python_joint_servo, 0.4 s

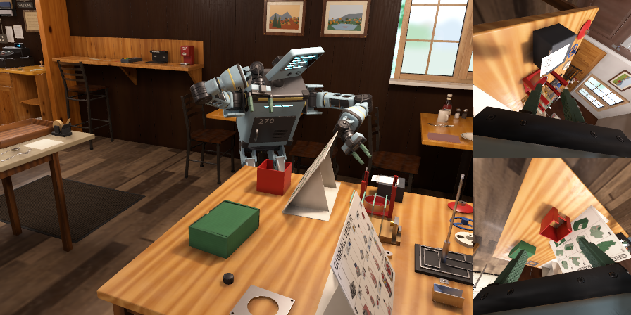R joints 142 45 -70 120 91 -105 59, 473 -189 341, 49 0 -87, -23 97 -13, 100. L joints 129 38 -109 93 29 -63 26, 734 253 151, 86 20 -48, 34 48 81, 38. Torso joints 332. Base. Camera 2261 -699 759, -92 20 -34, 21 98 1
right.servo_j([2.476, 0.783, -1.222, 2.101, 1.580, -1.828, 1.036])
right.gripper.move(0.100)
left.servo_j([2.246, 0.658, -1.898, 1.623, 0.510, -1.100, 0.449])
left.gripper.move(0.038)
torso.move(0.332)
base.move(0.000, 0.000, 0.000)

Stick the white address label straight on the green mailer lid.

right.servo_j([2.470, 0.786, -1.225, 2.107, 1.576, -1.824, 1.038])
left.servo_j([2.106, 0.568, -1.969, 1.476, 0.234, -1.100, 0.566])
torso.move(0.335)
